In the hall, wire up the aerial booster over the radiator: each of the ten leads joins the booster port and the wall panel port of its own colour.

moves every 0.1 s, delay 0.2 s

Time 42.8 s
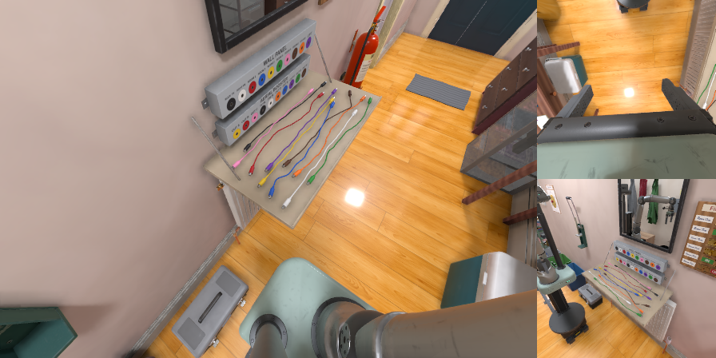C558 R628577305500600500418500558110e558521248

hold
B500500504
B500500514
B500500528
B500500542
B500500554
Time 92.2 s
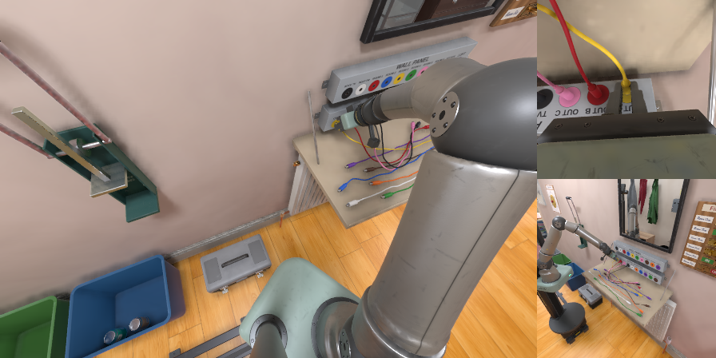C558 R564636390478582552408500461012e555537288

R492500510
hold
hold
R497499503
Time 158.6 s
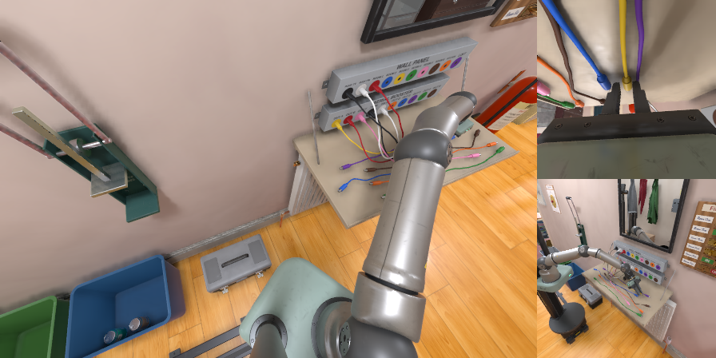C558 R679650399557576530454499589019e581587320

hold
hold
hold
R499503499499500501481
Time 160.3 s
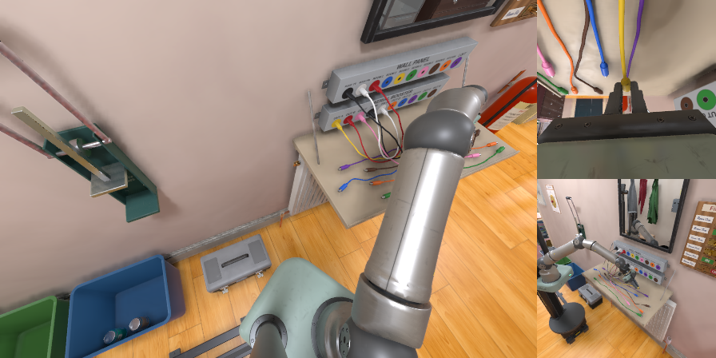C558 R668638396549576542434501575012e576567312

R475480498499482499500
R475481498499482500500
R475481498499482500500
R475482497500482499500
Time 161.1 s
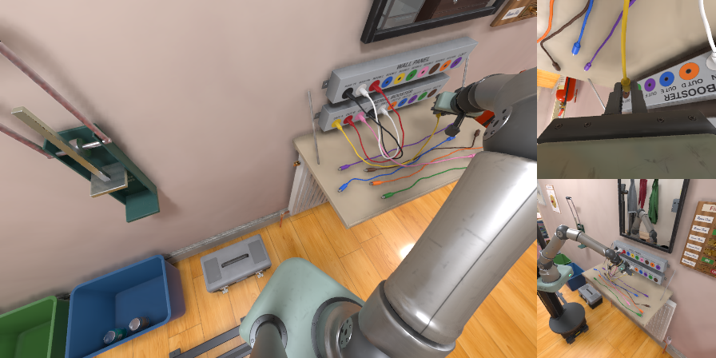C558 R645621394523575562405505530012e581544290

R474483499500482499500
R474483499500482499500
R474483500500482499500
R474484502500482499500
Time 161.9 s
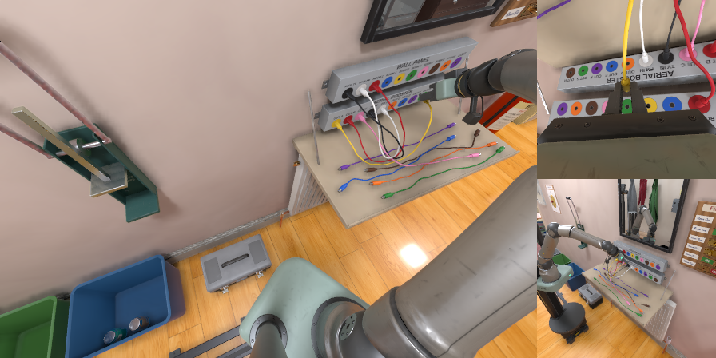C558 R622606395490575565403508476012e584540281

R486495513500491500500
R491498513500494500500
R495499508
R498500502
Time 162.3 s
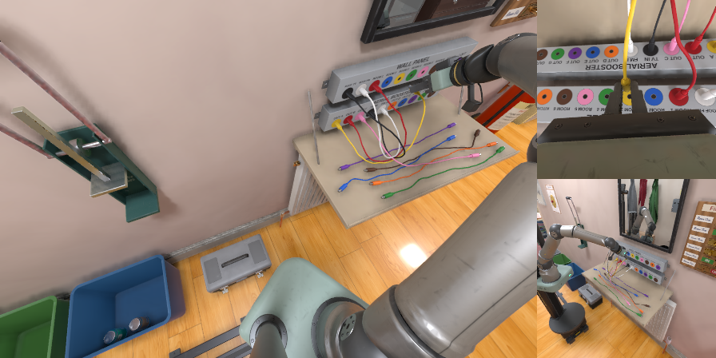C558 R616603400481576563408509462012e585543285

hold
hold
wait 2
R498500505
R496500509
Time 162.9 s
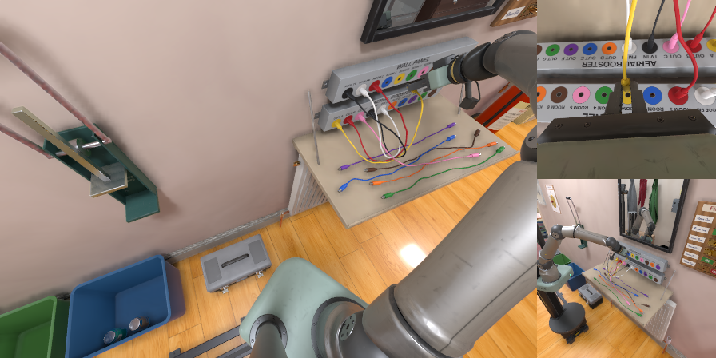C558 R615603400481576563408509461012e585543285

R495501512
R496500512
R496500511
R496500509
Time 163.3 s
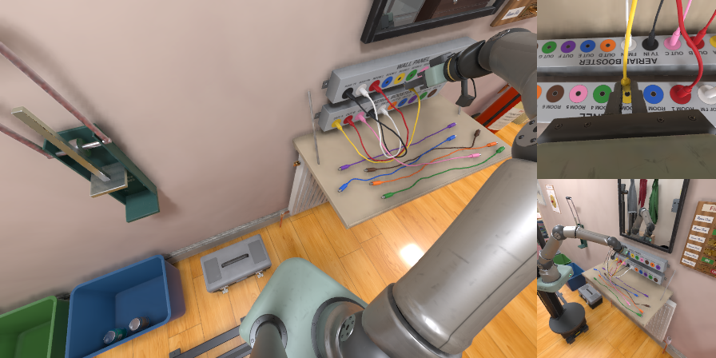C558 R614604404481576562408509461012e585545289

R497499507
R498500506
R498500505
R497500504
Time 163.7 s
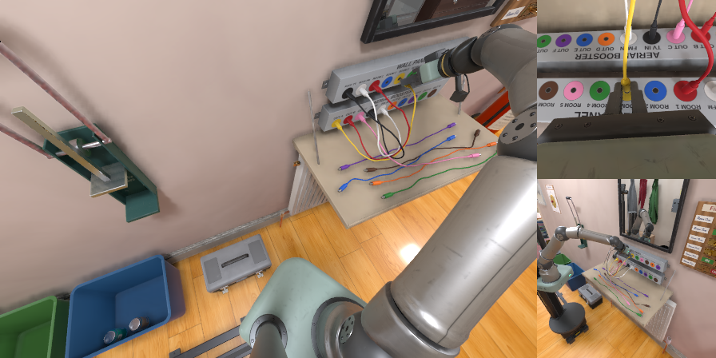C558 R612603408481576562408509461012e584547291

R496500504
R495500505
R496500505
hold
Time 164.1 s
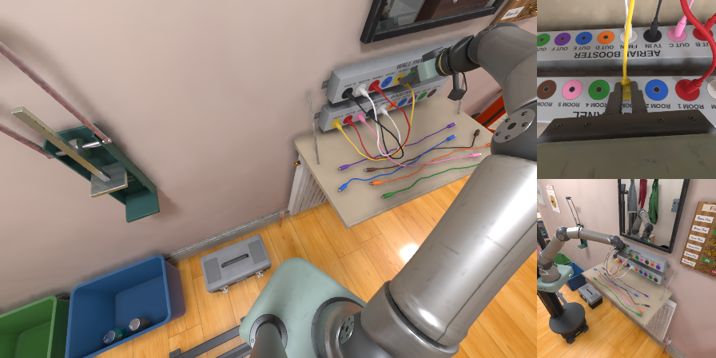C558 R611604409482576562408509462012e584548292

hold
R495499506
R493499509
R492499511
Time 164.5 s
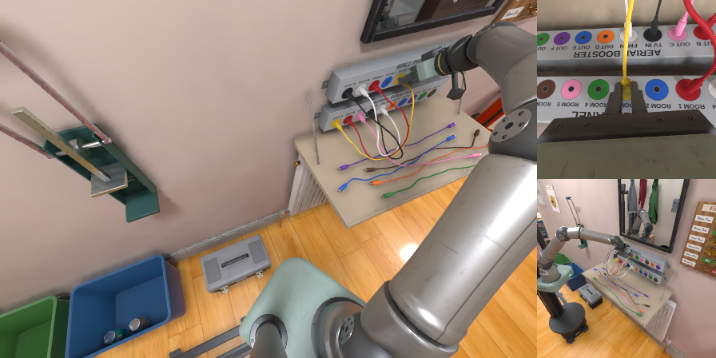C558 R611604410482576562408509462012e583548293

R491499511
R491499509
hold
hold
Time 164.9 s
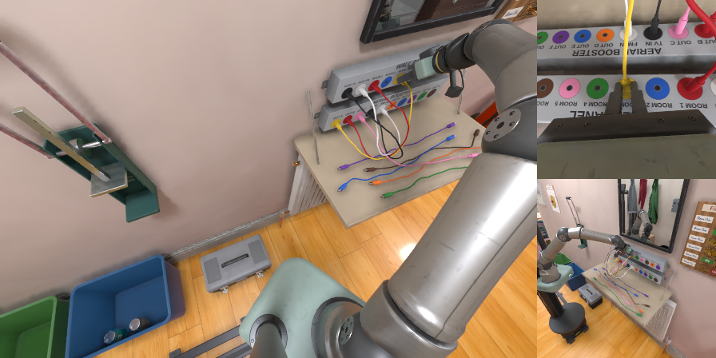C558 R610604411482577561408509462012e583549294

R496499504
R500499500
R500499500
R500498500
hold
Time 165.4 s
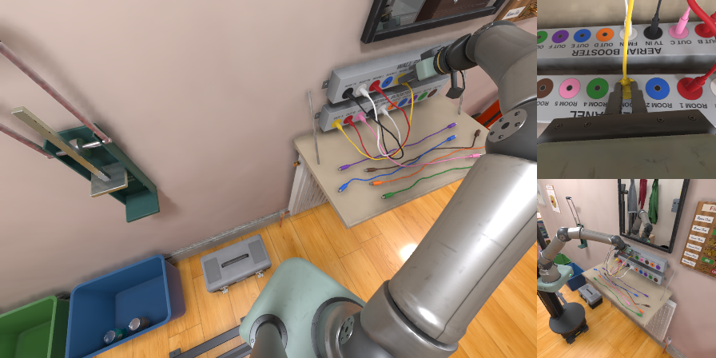C558 R611604411481576562408509462012e584548293

hold
R500500500500500500500
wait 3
R500500500500500500510
R500500500500500500509
hold
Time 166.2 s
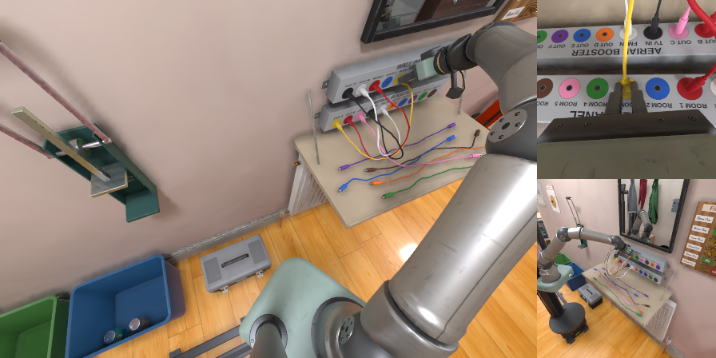C558 R611604411481576562408509461022e584549293

hold
R501497499500501500500
R504491496501502500500
R508487495502505501500
R515488497501509501500
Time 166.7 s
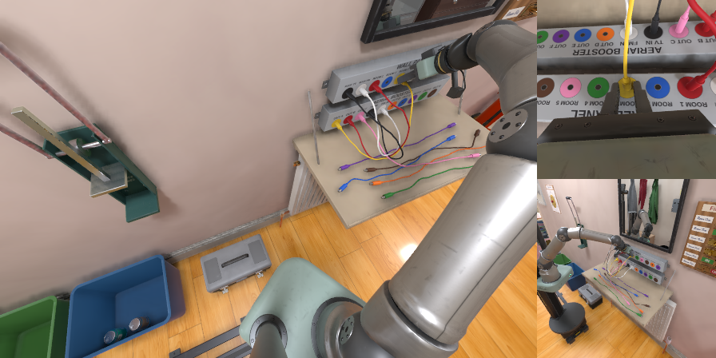C558 R612602410482576563408509463021e584548292

R523494500501512501500
R528501503502515501500
R532507503502517501500
R533512504502517501500
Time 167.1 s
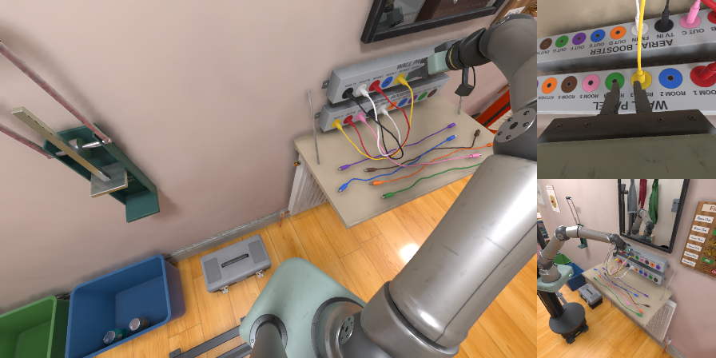C558 R621599410492574567402508480021e583547291

R534514503502518501500
R534515501502518500500
R533516500502518500500
R534517499502518501500
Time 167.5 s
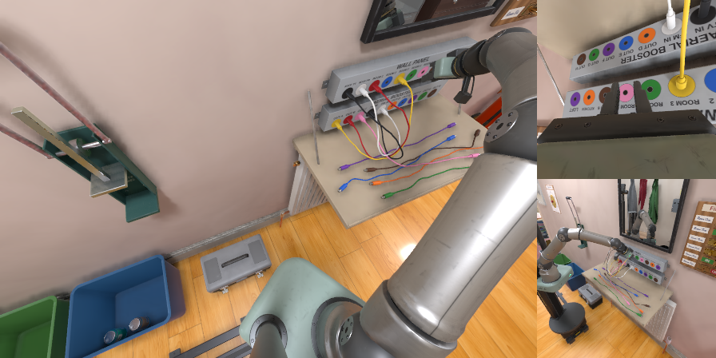C558 R636605411509572569400507507021e584550294

R533517498502518501500
R533518496502518500500
R533518496502518500500
R533519496502518500500
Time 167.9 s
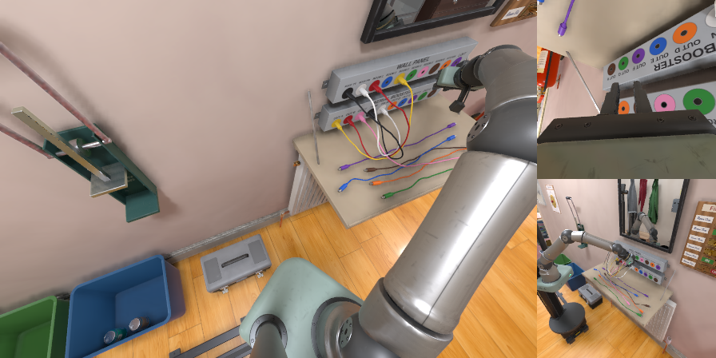C558 R651613411527570566406505534021e583554299

R533520496502517500500
R533521495502518500500
R533522494502518500500
R532523494502517500500
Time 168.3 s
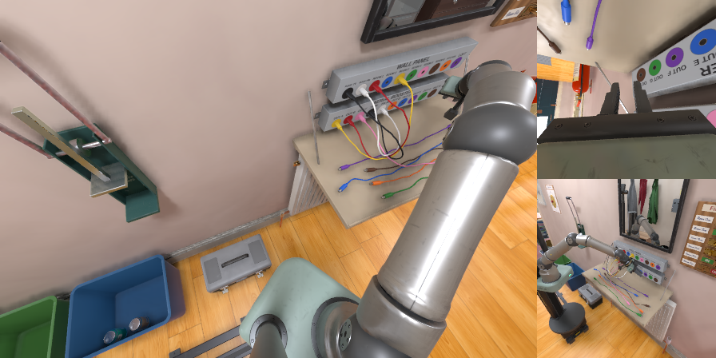C558 R665621409544569558419503558021e583563307

R531523494502516500500
R527523496502514500500
R522521498501512500500
R516517499501508500500
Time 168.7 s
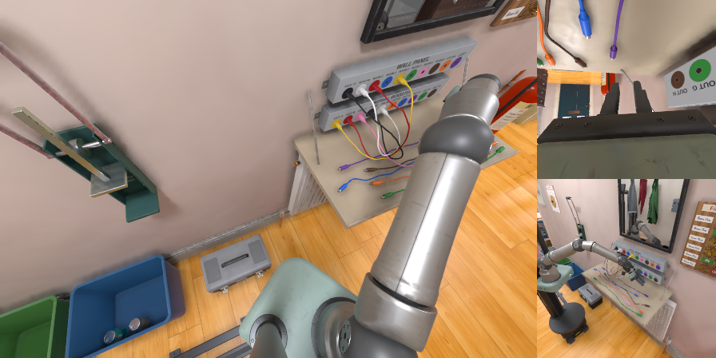C558 R679632407556567548435500576021e584576314

R510511500501504500500
R505505500
hold
hold
